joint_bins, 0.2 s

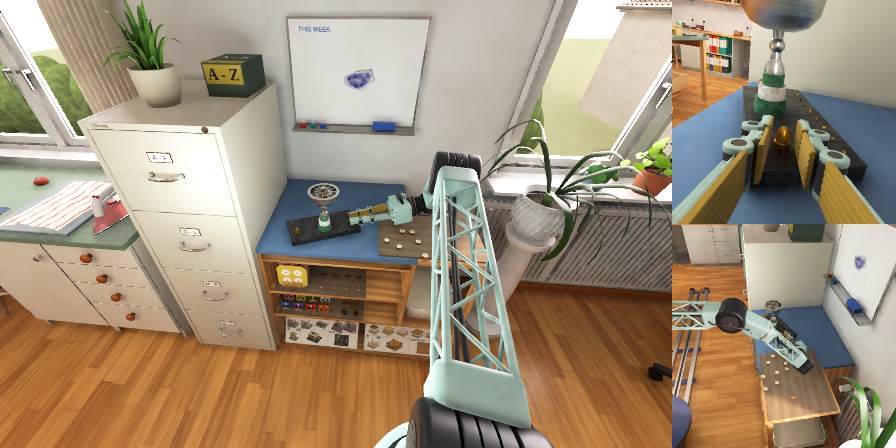R joints 48 83 55 68 94 40, 863 -450 59, 47 86 -20, 88 -48 0, 29. Torso joints 174. Base. Camera 53 163 816, 66 -42 -62, -54 -84 0

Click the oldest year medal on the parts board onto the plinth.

130 125 129 125 129 130 41 128 128 128 128
